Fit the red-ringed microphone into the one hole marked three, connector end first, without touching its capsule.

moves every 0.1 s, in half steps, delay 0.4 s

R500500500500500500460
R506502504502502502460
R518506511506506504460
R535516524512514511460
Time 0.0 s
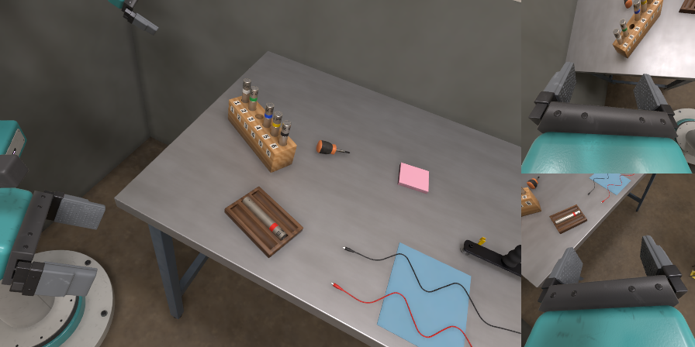C550 R461597303588545511523477405094 L457593449585553496465551422094

R552526538517520517500
R566534553521524521500
R570538557523526523500
R569542559525528525500
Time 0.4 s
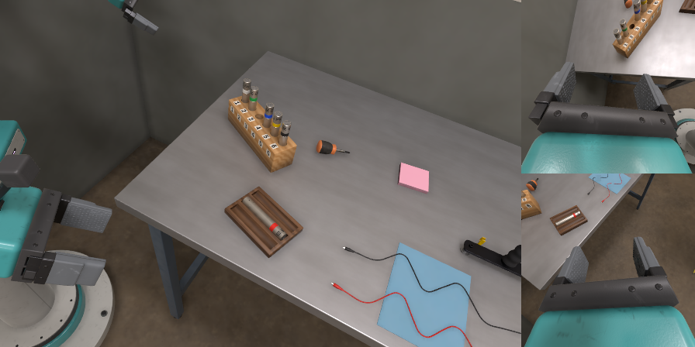C550 R465599305587549508519482403064 L457593449585552496465551422094

R571546561525530529500
R573548563525530529500
R577546563527530529500
R581544564525530531500
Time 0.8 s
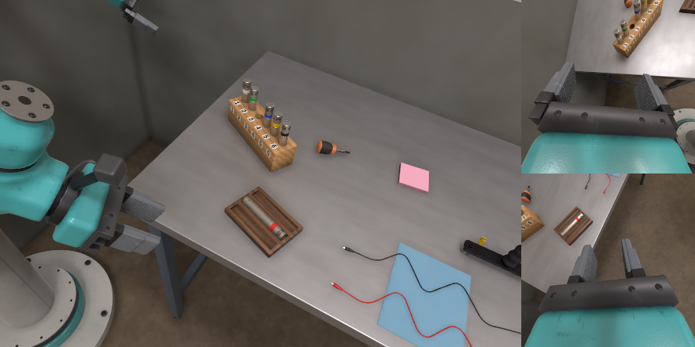C550 R478606316580560502504498400042 L457593449585553496465551422094

R587544562523530531500
R587546560521530533500
R584552554516532535500
R578560551514534539500
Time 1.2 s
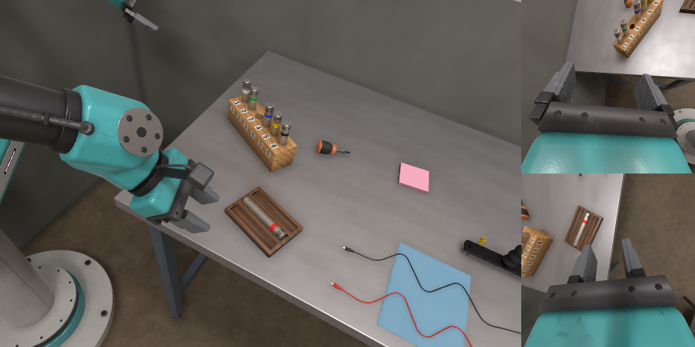C550 R496617332561579497475516404042 L457593449585553496465551422094

R568568547512532541500
R556572541512530541500
R543572532510526538500
R533564525507522532500
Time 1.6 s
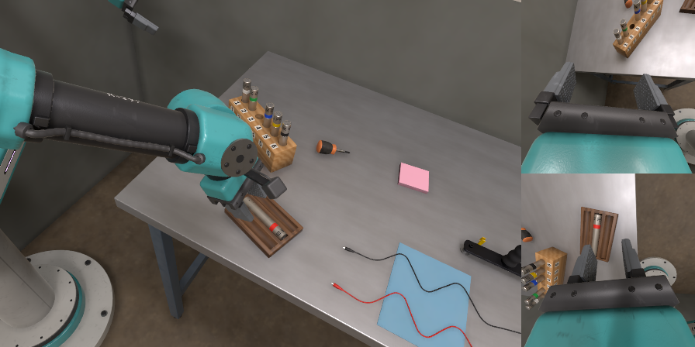C550 R514629344537593496449517416042 L457593449585553496465551422094

R521548517505516522500
R512532511503510514500
R506518504502504508500
R502508504502502504500
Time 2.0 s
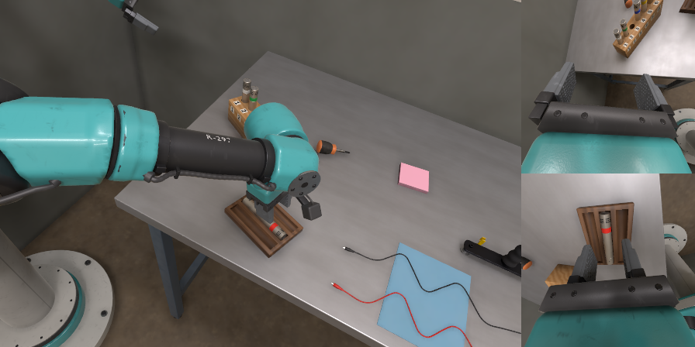C550 R524644352508600498430504429042 L457593449585553496465551422094

hold
R500500500
hold
hold
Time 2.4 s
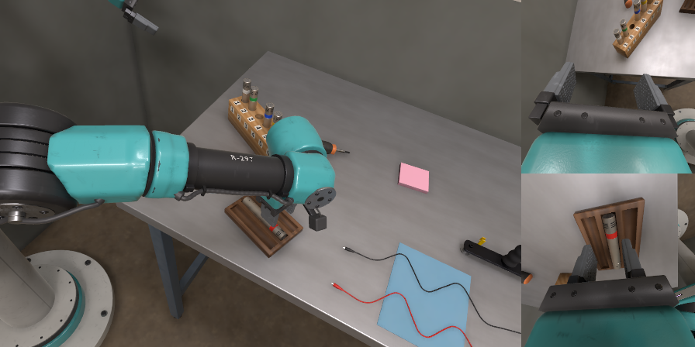C550 R526648353500600500426500433042 L457593449585552496465551422094

hold
R494510502500500500494
R488522503
R486530503
R488532503500500500495
R492530502
R498526500
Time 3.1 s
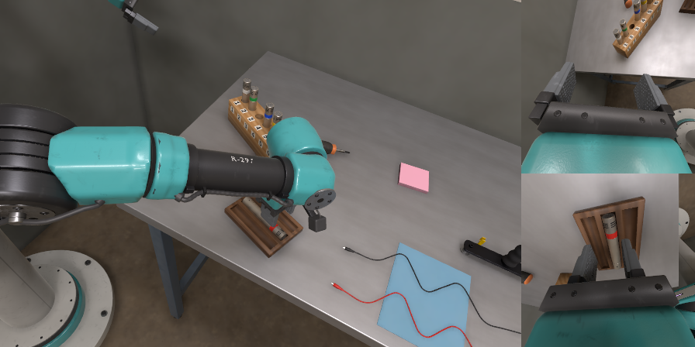C550 R525650354500600500426500433036 L457593449585552496465551422094

R500520500
R500514500
hold
R500504498
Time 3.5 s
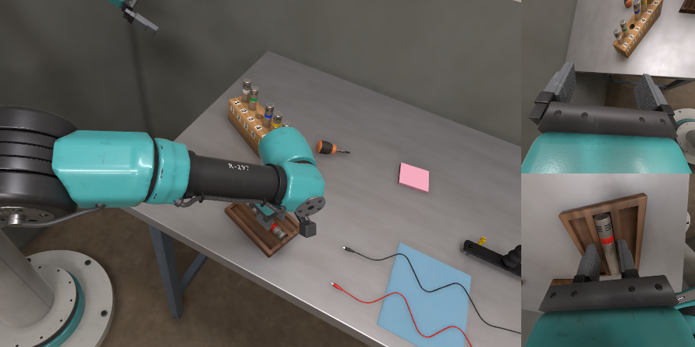C550 R523656354500600500426500433031 L457593449585552496465551422094

R500504498500500500469
hold
hold
hold
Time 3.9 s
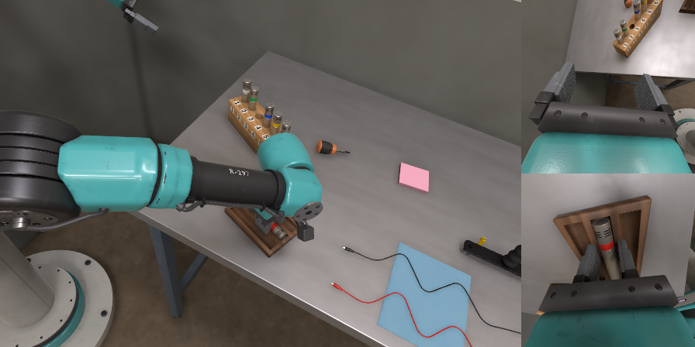C550 R523659354500600500426500433031 L457593449585552496465551422094

hold
hold
hold
hold
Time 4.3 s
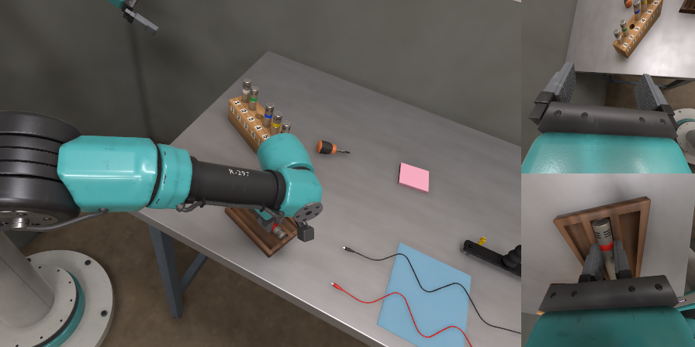C550 R523659354500600500426500433019 L457593449585552496465551422094

R500498500
R500490502498500498500
R500474504494496492500
R498458508491494484500
R495442516485488469500
R493436524480484457500
R489440534478480453500
R484446543478476453500
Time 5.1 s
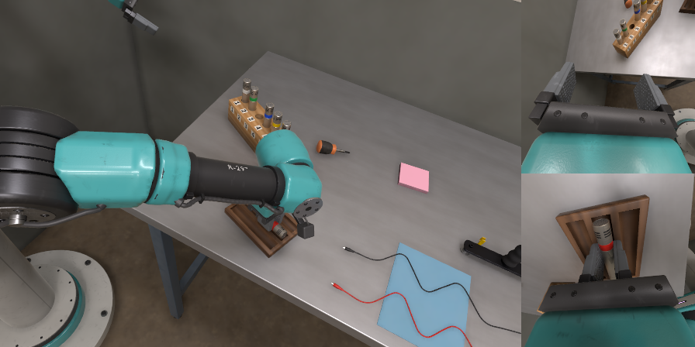C550 R523656354503600498427501432019 L457593449585553496465551422094

R480452553480474453500
R475456561484472453500
R473460565486468455500
R473462569486466457500
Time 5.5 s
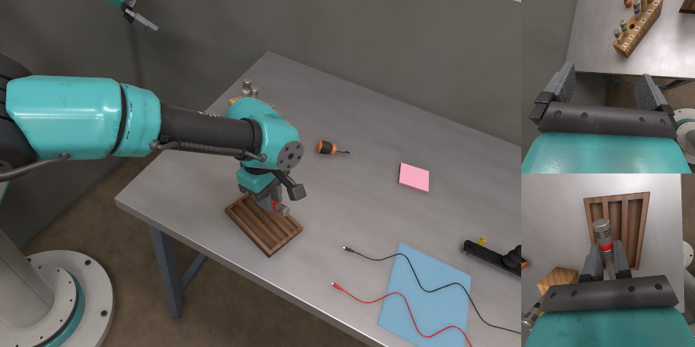C550 R521644359532594487437511423019 L457593449585553496465551422094

R473464573486466457500
R475466573488464457500
R475468575488462457500
R475472577488462459500
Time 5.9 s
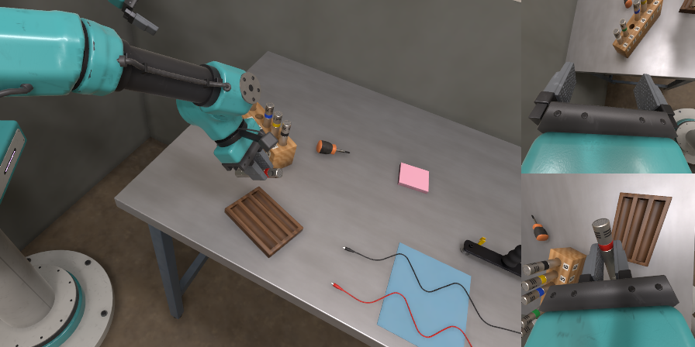C550 R515633374568572489465520409019 L457593449585553496465551422094

R477474579490462460500
R481478579494462460500
R485482577496460460500
R489486574496460460500
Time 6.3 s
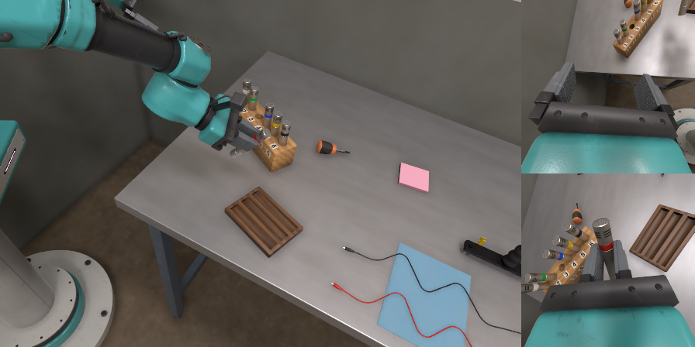C550 R510626390588547506497517402019 L457593449585553496465551422094

R493490566500462464500
R494494556501466470500
R494496540501474478500
R497500528501482484500
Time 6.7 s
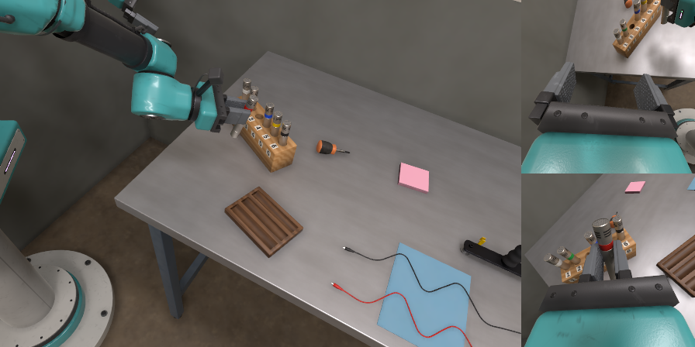C550 R505622406593521531530509405019 L457593449585553496465551422094

R499500514502490490500
R500500506500494496500
hold
R500500498500500500500
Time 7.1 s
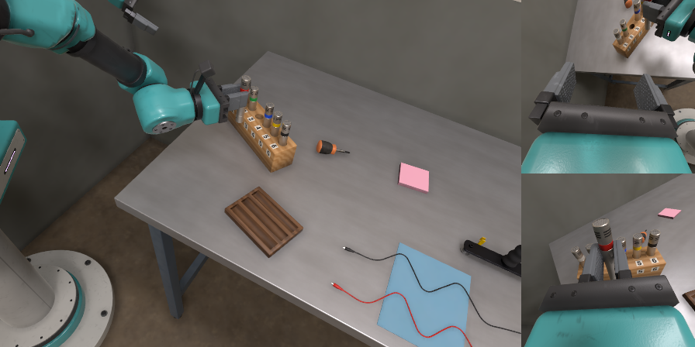C550 R504621417586504550550502413019 L457593449585553496465551422094

hold
hold
R516500509500502500500
R533500517
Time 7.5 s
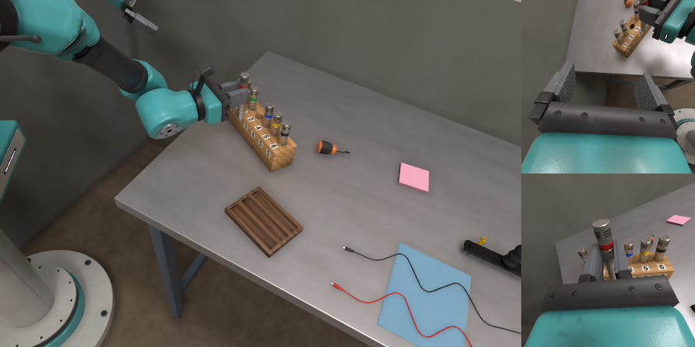C550 R504621419584500555555500416019 L457593449585552496465551422094

R543504522500504500500
R545504522
R535508520500502500500
R525508513
R514508509
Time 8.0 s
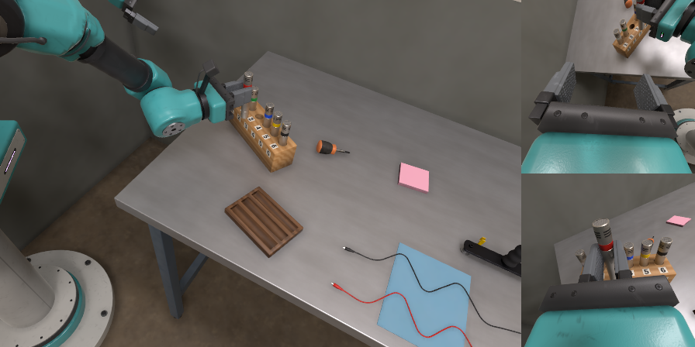C550 R508621421584500554554500416019 L457593449585552496465551422094

R508504504
hold
hold
hold
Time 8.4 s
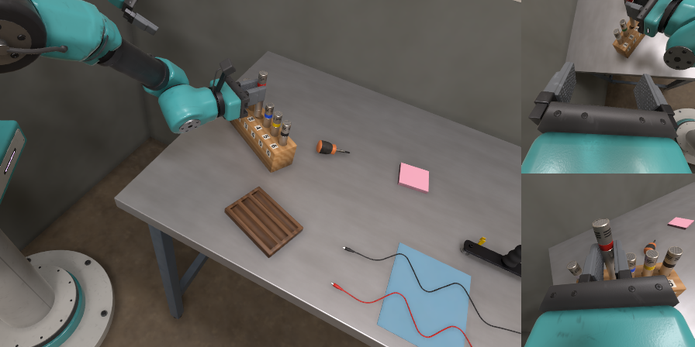C550 R515623425585500552552500415019 L457593449585553496465551422094

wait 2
R500500502
R500502504
R498506504500498500500
R498510502
R500510500
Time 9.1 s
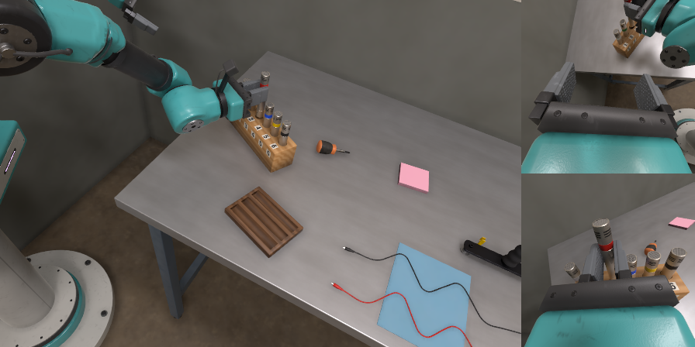C550 R516623426585500552552500415019 L457593449585552496465551422094

R500510500
R500510500
R500512500
R500510500
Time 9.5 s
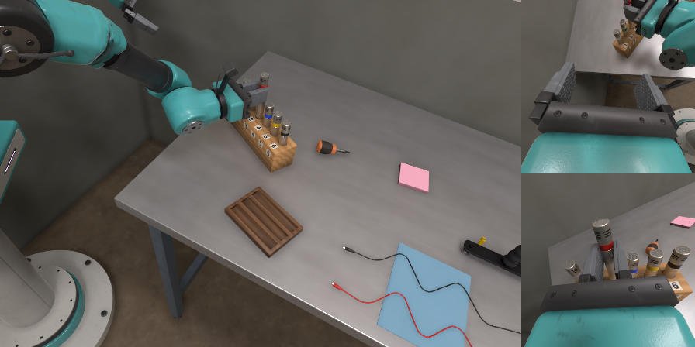C550 R516625426585501553553500415019 L457593449585552496465551422094

R500510500
R500510500
R500512500
R500512500
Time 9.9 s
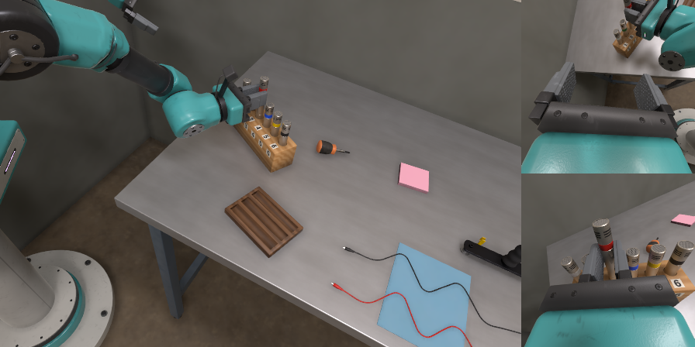C550 R516627426585500553553500415019 L457593449585552496465551422094

R500512500
R500510500
R500510500
R500510500
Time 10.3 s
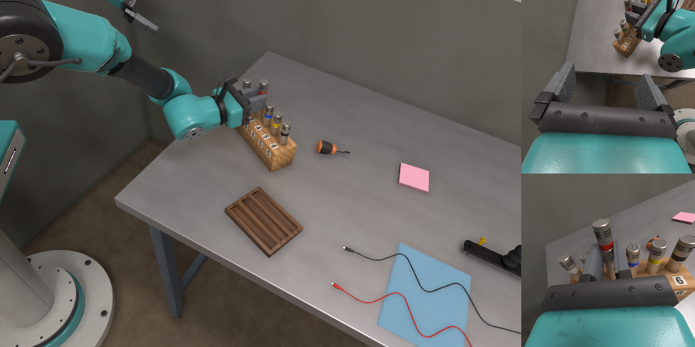C550 R516630426585501553553500415019 L457593449585552496465551422094

R500510500
R500510500
R500510500
R500510500
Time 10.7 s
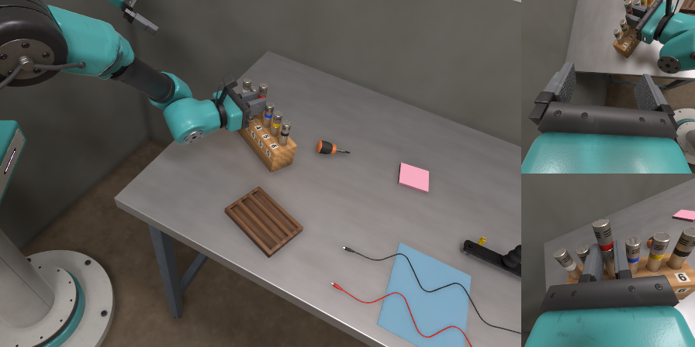C550 R516632426585500553553500415019 L457593449585552496465551422094

R500510500
R500512500
R500512500
R500510500
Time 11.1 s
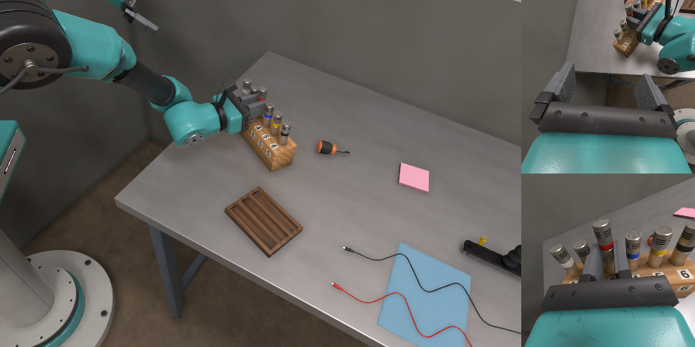C550 R516635426585500553553500415019 L457593449585552496465551422094

R500510500
R500510500
R500512500
R500508500
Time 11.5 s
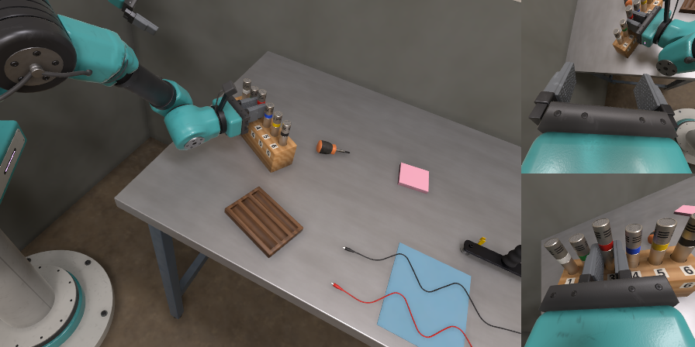C550 R516637426585500553553500415019 L457593449585552496465551422094

R500504500
hold
hold
hold
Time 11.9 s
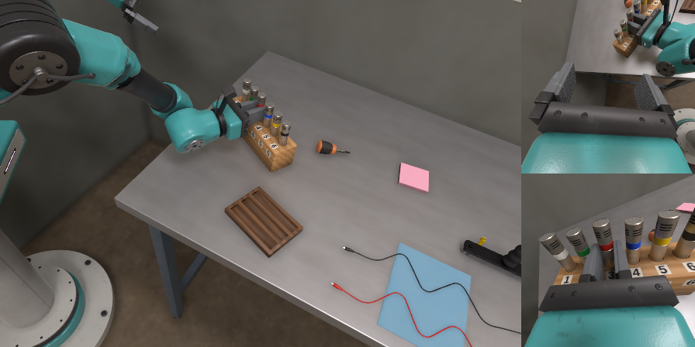C550 R516639426585500553553500415019 L457593449585553496465551422094

R500500500500500500510
R500500500500500500506
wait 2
R496500498
R488498493
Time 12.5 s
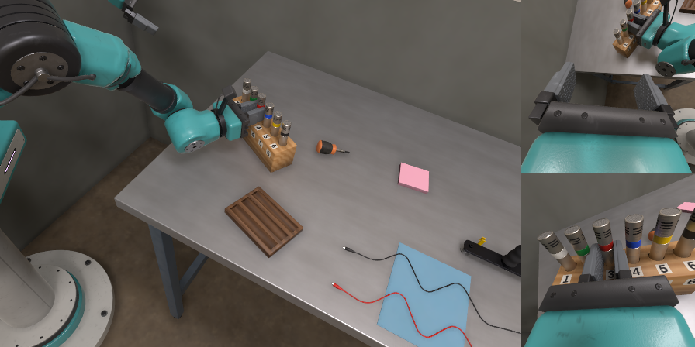C550 R516639426585500553553500415028 L457593449585552496465551422094

R479494485
R465490478
R451480470
R440468463
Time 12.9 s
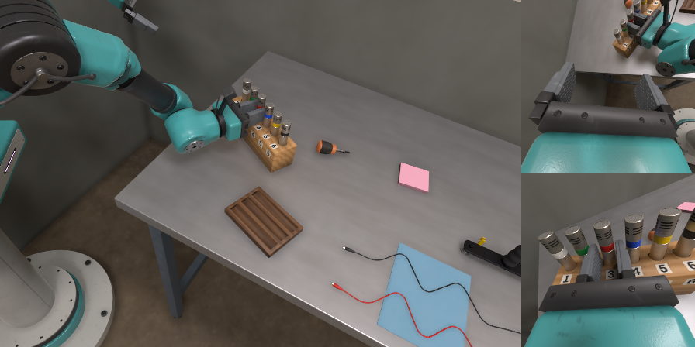C550 R515639426585500553553500415025 L457593449585552496465551422094

R436456461500500500525
R439450465
R453454472
R471464481
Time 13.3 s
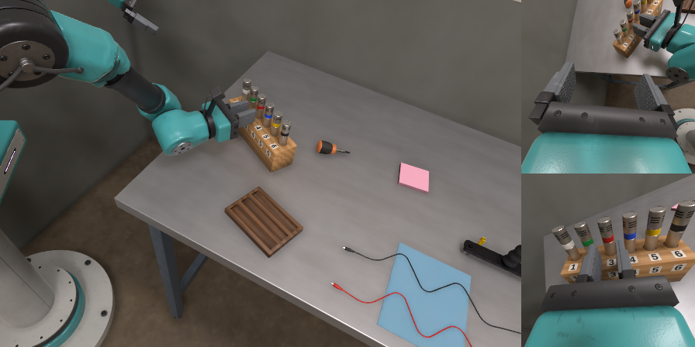C550 R506636420585500553553500415025 L457593449585552496465551422094

R484480491
R494490498
hold
hold
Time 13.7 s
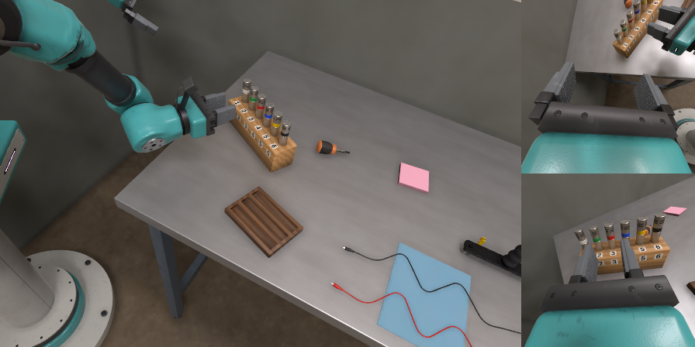C550 R495626413585501553553500415047 L457593449585552496465551422094

hold
hold
hold
hold
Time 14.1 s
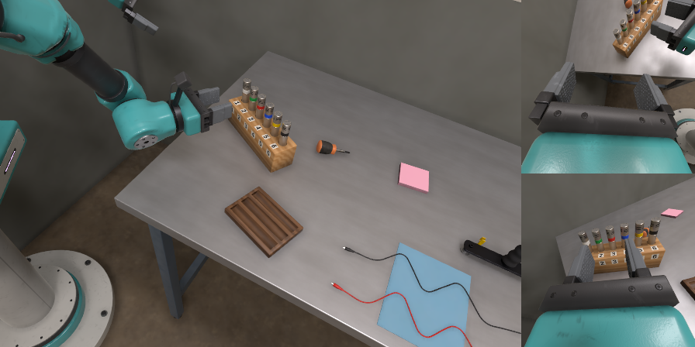C550 R493624412585501553553500415050 L457593449585553496465551422094

hold
hold
hold
hold
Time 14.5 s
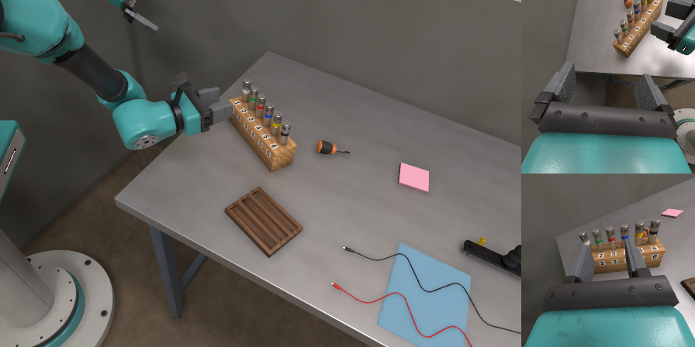C550 R493624412585501553553500415050 L457593449585552496465551422094

hold
hold
hold
hold
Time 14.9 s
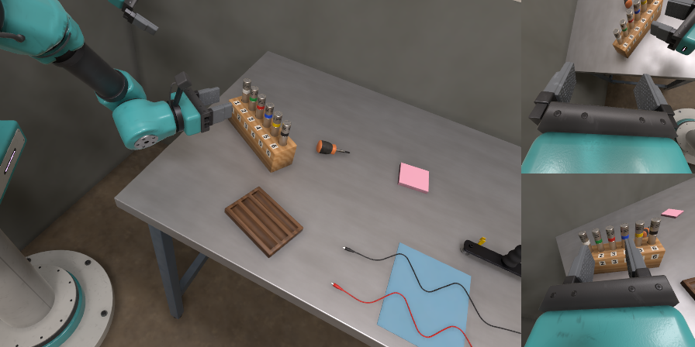C550 R493624412585501553553500415050 L457593449585552496465551422094

done
